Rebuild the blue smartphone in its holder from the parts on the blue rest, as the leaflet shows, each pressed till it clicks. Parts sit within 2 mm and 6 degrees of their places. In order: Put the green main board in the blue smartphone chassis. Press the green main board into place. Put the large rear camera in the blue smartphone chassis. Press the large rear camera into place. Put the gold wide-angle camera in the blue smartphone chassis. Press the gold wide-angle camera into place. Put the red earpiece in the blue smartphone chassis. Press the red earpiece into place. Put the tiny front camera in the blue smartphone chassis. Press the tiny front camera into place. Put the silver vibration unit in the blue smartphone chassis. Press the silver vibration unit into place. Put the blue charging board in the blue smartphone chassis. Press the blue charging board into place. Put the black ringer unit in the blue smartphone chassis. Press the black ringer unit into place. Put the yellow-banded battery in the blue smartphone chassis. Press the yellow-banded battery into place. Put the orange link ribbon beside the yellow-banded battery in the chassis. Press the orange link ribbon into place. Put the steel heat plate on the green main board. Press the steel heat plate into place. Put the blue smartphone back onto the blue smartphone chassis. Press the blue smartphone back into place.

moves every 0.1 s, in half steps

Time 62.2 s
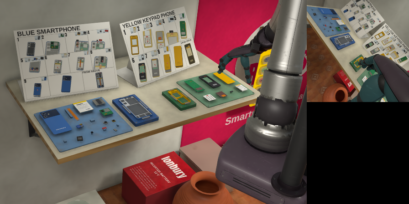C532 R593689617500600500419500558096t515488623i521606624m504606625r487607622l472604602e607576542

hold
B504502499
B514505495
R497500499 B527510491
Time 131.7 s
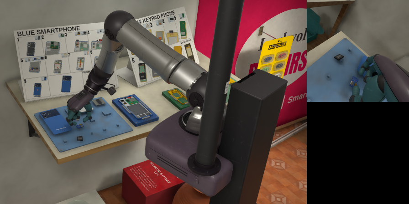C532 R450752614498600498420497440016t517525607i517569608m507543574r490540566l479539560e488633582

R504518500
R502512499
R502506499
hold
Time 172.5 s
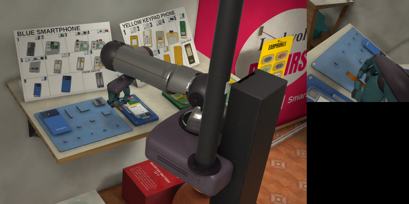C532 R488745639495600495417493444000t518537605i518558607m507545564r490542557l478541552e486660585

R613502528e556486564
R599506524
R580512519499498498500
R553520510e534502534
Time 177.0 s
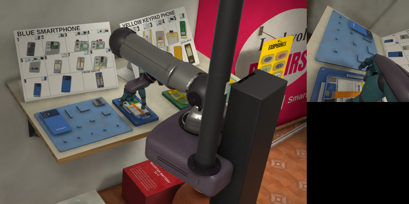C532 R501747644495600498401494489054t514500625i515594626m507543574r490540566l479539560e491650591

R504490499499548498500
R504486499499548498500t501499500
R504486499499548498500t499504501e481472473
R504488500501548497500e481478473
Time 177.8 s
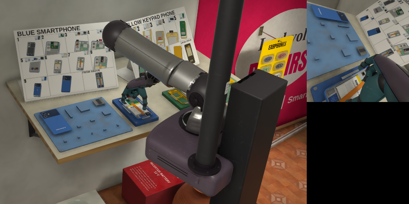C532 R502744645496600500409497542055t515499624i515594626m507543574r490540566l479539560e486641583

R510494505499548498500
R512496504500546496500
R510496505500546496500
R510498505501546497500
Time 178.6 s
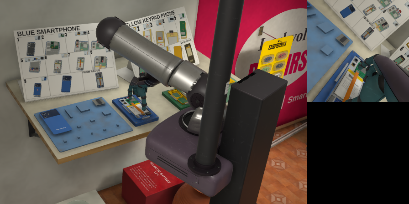C532 R505743647499600500441500581055t515499624i515594626m507543574r490540566l479539560e482636575

hold
hold
R504500500
hold
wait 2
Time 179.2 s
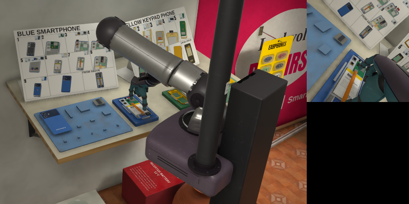C532 R506743647499600500442500581055t515499624i515594626m507543574r490540566l479539560e482636575

R502510499502504499500
R502520499502508499500
R502524499
R502520499
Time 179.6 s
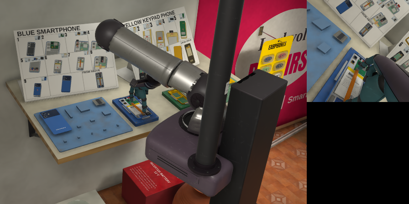C532 R506746647500600501445499583055t515499624i515594626m507543574r490540566l479539560e481638575

R502514499
R502510499
R502506499500504500500
R504502499500508500500
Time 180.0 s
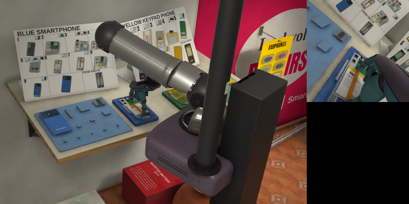C532 R506748647500600501446499584055t515499624i515594626m507543574r490540566l479539560e481639575

R503502497500508500500
hold
R502504499
R502508499
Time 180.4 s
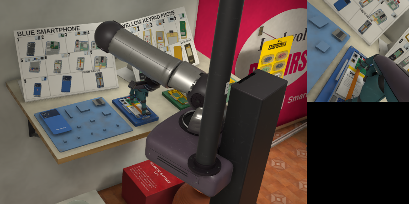C532 R506748647500600501448499585055t515499624i515594626m507543574r490540566l479539560e481639574

R502510499
R502512499
R502512499t499501501
hold
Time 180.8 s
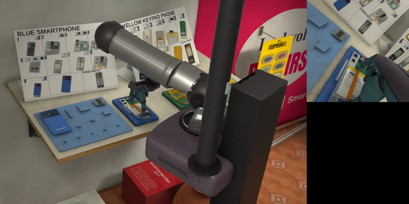C532 R506748648500600501448499586056t515498624i515594626m507543574r490540566l479539560e481639575

R503498497
R503486497i500501499
R503470497t500502500i500497500
R502458499t500506500i500493501m500500497r500500497l500500498
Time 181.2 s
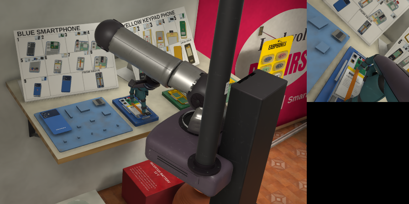C532 R506746647500600501448500585053t515500625i515593625m507543574r490540566l479539560e481638574

R502464499t500499499i500501500m500500501r500500501l500501500
Rr500500501
Rl500500501
hold
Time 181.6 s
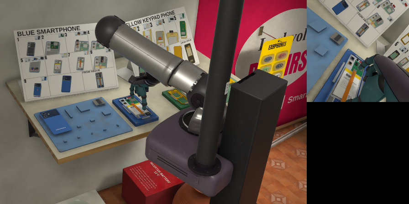C532 R506742647500600501448499585055t515499624i515594625m507543575r490540566l479539560e481634573

R502498499
hold
R494498500500492500500t501507498i500490493
R479498506500476500500t501512491i500487486
R466498511500462500500t501514484i501486483
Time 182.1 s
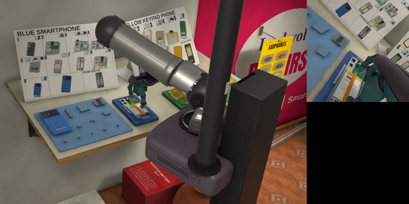C532 R504742648500600501442499581039t516509619i515582615m507543575r490540566l479539560e482634573

R458500514500454500500t500510485i500497493
R454498513499452503500t500503491i501497495
R454498513499452503500t499501499i500499499m500500499
R454498513499450503500t500503501i501495498m500500497r500500498l500500498e509522524
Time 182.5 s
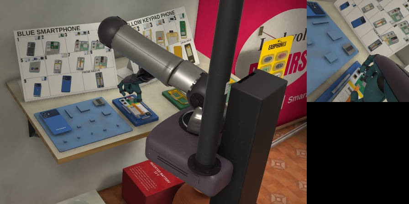C532 R496742650499600500422499563031t516515608i516578608m507543574r490540566l479539560e483636577

R454498513500450500500t500502499i500500501m499500500r500500499l501500500
R454498513500450500500t500504498i500498500m500500499r500500498l500500499
R454498513501450502500t500500498i500501499m500500502r500500501l500500501
R454498513501452502500m500500501
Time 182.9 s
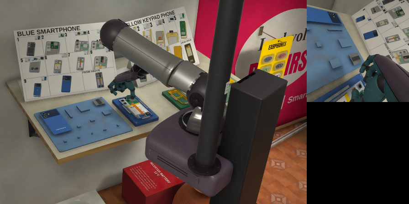C532 R488742653499600500407499537027t516518607i516576608m506543574r490540565l479539559e485640580

R454498515501452502500
R454498513501452502500e512530525
R454498513498452501500e512536525
R454498513498450501500
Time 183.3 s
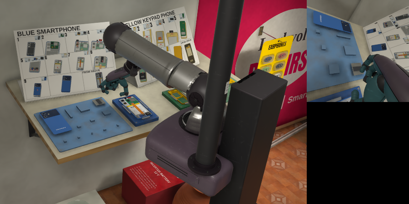C532 R480742656499600500401499510028t516517607i516577608m506543574r490540566l478539560e487644584

R454498513500450500500
R454498513501450502500
R454498513501452502500
R454502513501452502500
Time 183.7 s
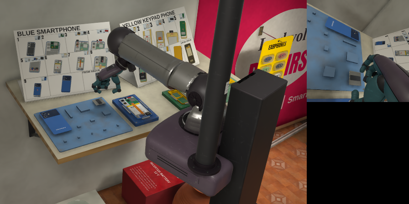C532 R472742658499600499402499482028t516517607i516577608m506543574r490540566l478539560e490649589

R456508513501452502500
R461518510501450502500e535562540
R469528509499452503500e547574544
R481534505498460501500e546570538
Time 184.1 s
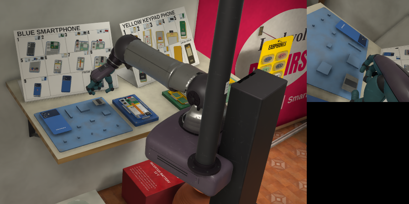C532 R466745660498600499411498455028t516517607i516577608m506543574r490540566l478539560e496658595

R489534500e534554528
R497526497500488500500
hold
R502506499
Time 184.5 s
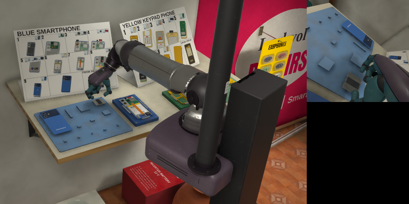C532 R465749660499600498415498448028t516517607i516577608m506543574r490540566l478539560e500665598

R502502499
hold
hold
R502508499501502502500
R502520499503502501500
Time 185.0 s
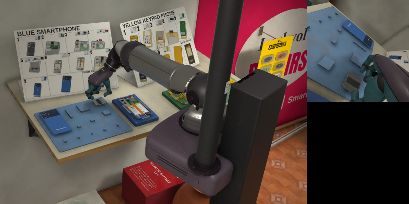C532 R465750661498600498415498448028t516517607i516577608m506543574r490540566l478539560e500666599

R502526499
R502524499
R502518499
R501512497
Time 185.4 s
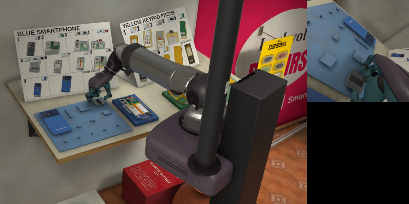C532 R465754661498600499414498449028t516517607i516577608m506543574r490540566l478539560e501668599

hold
R501502497
hold
hold
R501500497t501505500i501495500
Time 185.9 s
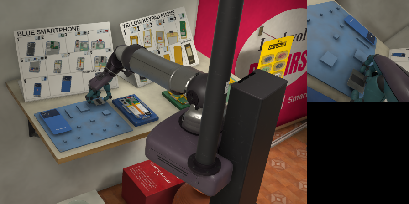C532 R465755661498600499414498449028t516517607i516577608m506543574r490540566l478539560e501669599

hold
R500500496i501495500
Rt500499500i500499500
Rt500502499i500497499m500500498r500500499l500500499
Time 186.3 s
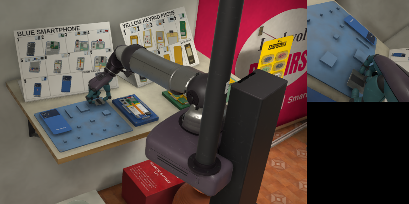C532 R465755661498600499414498449024t516519607i517574608m506543574r490540566l478539560e501669599

R501498497t500503499i500496499m500500497r500500497l501500497
R502492499t500504499m500500497
R504482499m500500497r500500497
R506468498m500500497r500500497l501500498
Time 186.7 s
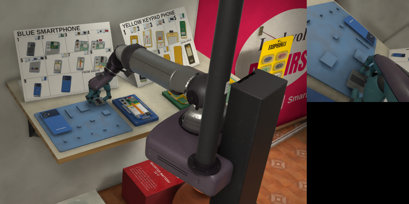C532 R465754661498600499414498449024t516520606i516574608m506543571r490540563l479539557e501668599

R512456498m500500497l500500498
R534450500m500500497r500500497l500500498
R561454503497500499500e498468501
R589468505i501495498m500500497r500501498l500501498e507476508
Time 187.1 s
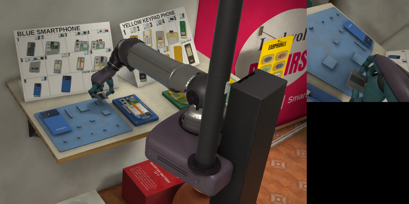C532 R469747661498600499414498449024t516520606i516574608m506544567r490540560l479539554e499662598

R612482507495498498500e520486514
R622492507e527490520
R624500506495498498500m500501499r499501499l500501499e535498525
R608504504e533504526
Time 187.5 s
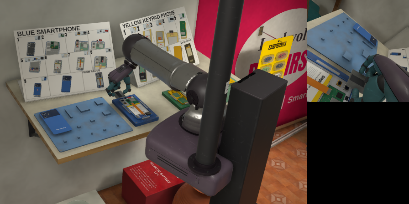C532 R488745662499600497415497448024t516520607i517574608m506544565r490541559l479540553e502659601

R587514503497500497500e530516523
R556520502497500497500r500501499e525516514
R530520501e516520509
Re508514503
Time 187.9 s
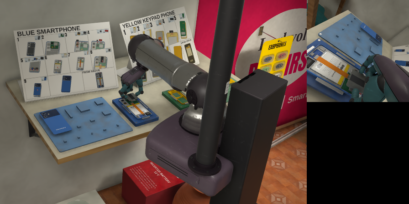C532 R499748662500600495415498448024t516520607i517574608m506544565r490542558l478541552e507661604

R506508498
hold
R501498497
hold
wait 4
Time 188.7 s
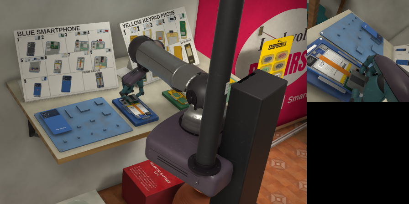C532 R500749662500600495415498448024t516520607i517574608m506545565r490542557l478541552e507662604

R499498496
hold
hold
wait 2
R503506501494500496500
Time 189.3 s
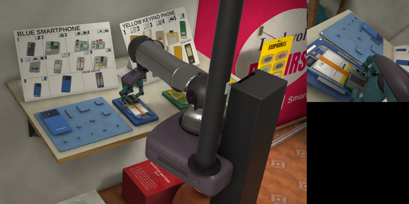C532 R500749662500600495415498448024t516520607i517574608m506545565r490542557l478541552e507662604

R501512504488502492500
R501516504488502492500
R500514500
R501508497497500499500
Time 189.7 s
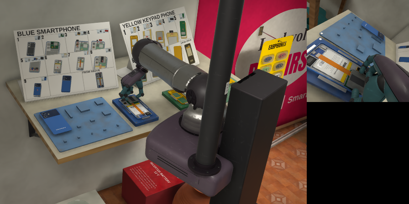C532 R500751663504599489414498449024t516520607i517574608m506545565r490542557l478541552e510666606

hold
hold
hold
Rt500502500i500498500
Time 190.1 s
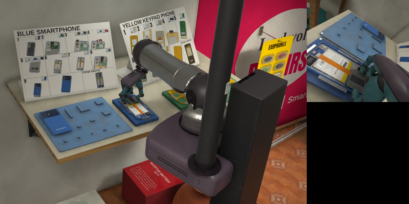C532 R500752662504599489414498449024t516520606i517574608m506545565r490542557l478541552e511666606

Rt500500501i500499500
Rt499498501i500502500
Rt499496502i500504500
hold
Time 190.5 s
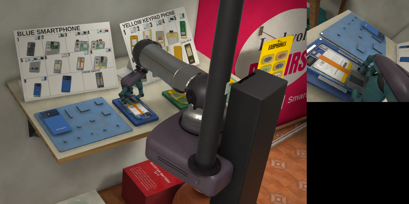C532 R500751662504599489414498449027t516519607i517576608m506545565r490542557l478541552e511666606

hold
Rt499497501
Rt499496501
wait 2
R502496499t500496502
R502484499
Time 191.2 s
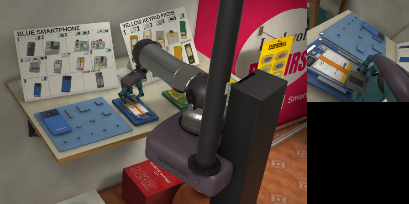C532 R500751662504599489414498449031t515516608i517578608m506545565r490542557l478541552e510666605

R489484489505500502500
R465492470516498509500t500500499i499501500m500499502r500500502l500500502
R455506461521498509500t500502498m500499505l500500503
R466512468515498507500m500499507r500498506l500499503
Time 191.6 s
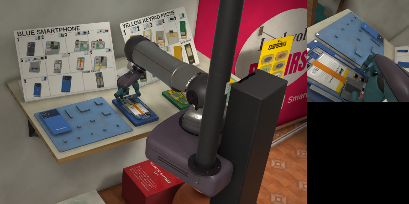C532 R494751659501600497415499448031t515515608i516578608m506543568r490542559l478541554e503661601

R487516483m500500506r500499505l500500503
R500518494m500500504r500500503l500500502
R501522497t501500500r500500502l500500502
R500526496m500500501r500500502
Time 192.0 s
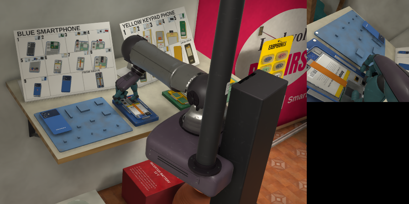C532 R494752658500600500415500448029t515516607i516578608m506543573r490541564l478540557e501660600

R500528496
Rl501500501
R500518494t501498501
R498502494l501499501e500508500
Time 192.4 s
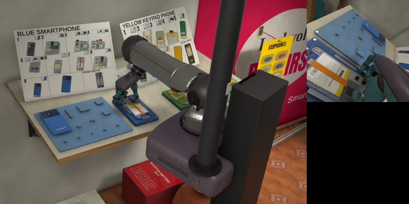C532 R494752658501600501415501448029t515517606i516578608m506543573r490541565l479540558e501661599

R498474494t501497501e494492496
R499438496
R501422497
R503438497t500501500m500500501l500500501
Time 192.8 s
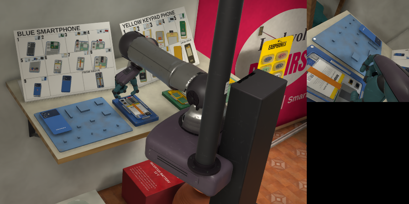C532 R493743658500600499415500448032t516514607i516578608m506543573r490541565l479539559e499656598

R503472497
hold
R502498499r500499501
hold
hold
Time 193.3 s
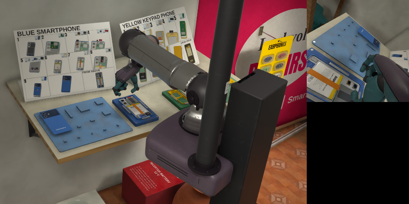C532 R493742658500600499415499448030t516516607i516578608m506543574r490540566l479539560e499654598

Rt500498503i500503505m500500504
Rt502491512i502512514m499504522
Rt501482516i504521516m499527543
Rt497478512i505521510m500552545
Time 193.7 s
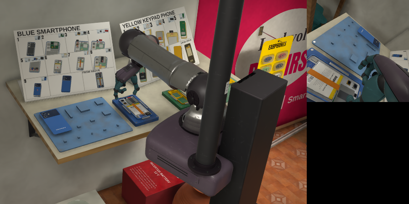C532 R493741658500600499415499448058t518503622i518597624m505555608r490540566l479539560e499654598

Rt499482505i506510504m501556528
Rt499489500i505506500m501537508
Rt500495499m501518500
hold
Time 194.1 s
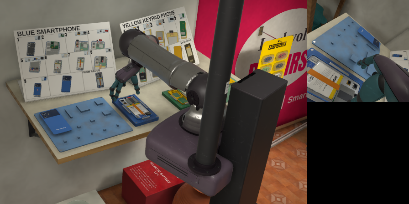C532 R493742658500600499415499448096t516488623i524604625m506604625r490540566l479539560e499654598

R499498496t499504501i500495501m500495500
R482498487i500495501m500496500
R461498476i500497500m500496500
R435500463t500506501m500496500e461496465
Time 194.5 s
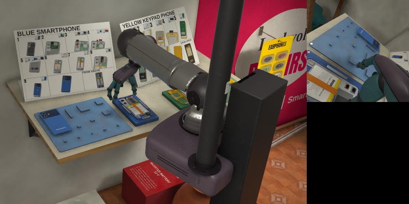C532 R490742656500600499415499448091t515492624i523596627m506601626r490540566l479539560e497654597

R413500452t500505500i500504498e452490452
R397500443i500504498e446490441
R389498437t500501500i500506498r500500499e446492441
R385498434t500506501i500503499m500497500r500500497l500500498e448490436
